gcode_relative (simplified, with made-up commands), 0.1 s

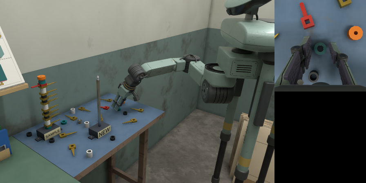R 695 -190 33, 42 -24 -87, -50 -87 0, 38. Base. Camera 481 966 608, 9 -92 -39, -99 -11 3

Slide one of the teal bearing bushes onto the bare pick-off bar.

G91 G1 X0.0 Y0.2 Z-1.4 A0.0 B0.0 C0.0 S17.4
